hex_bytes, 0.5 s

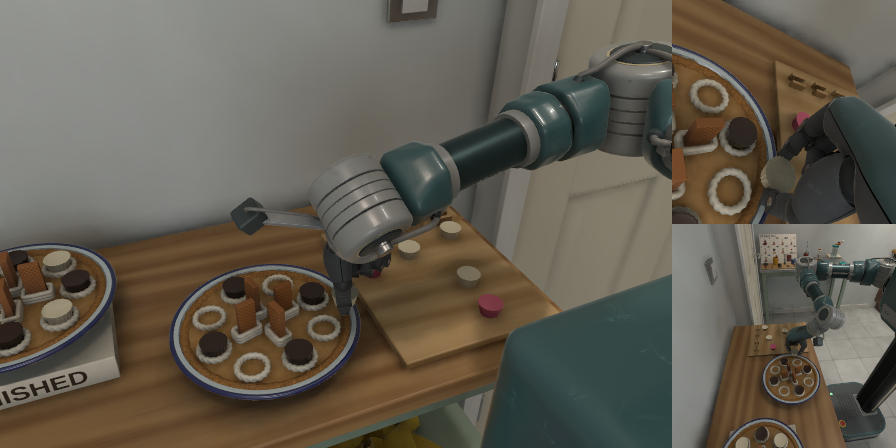R 13 454 527, 1 100 3, 5 -3 100, 13, tips 15 27 124, 15 66 125, 7 43 66, -10 40 59, -21 40 53. Base. Camera 528, 0 56 83, 100 0 0

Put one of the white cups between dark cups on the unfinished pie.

92272D84A7F47F987FFFF80080080080080080080180D7E880280C7EE7F980D7E9800800800
